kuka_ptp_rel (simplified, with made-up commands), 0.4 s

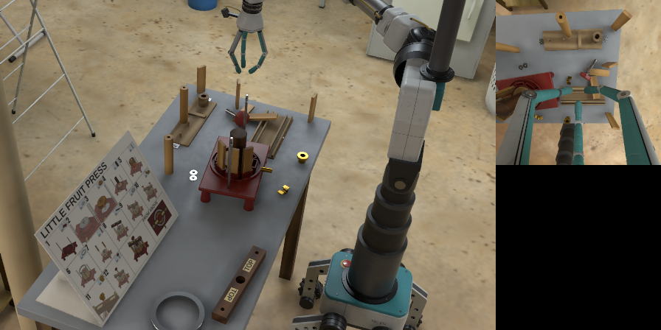R joints 105 42 -88 90 -81 98 -6, 550 -141 247, 3 3 -100, -56 -82 -4, 28, tips 0 -21 199, 17 10 199, -17 10 199. Torso joints 336. Base. Camera 119 1560 1378, 17 -73 -66, -96 -28 7

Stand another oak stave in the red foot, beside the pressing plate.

PTP_REL {A1 -3.47, A2 7.66, A3 -3.77, A4 -2.71, A5 -3.72, A6 -6.50, A7 10.76}
GRIP(27.9)
SET_torso({t1 -1.0})
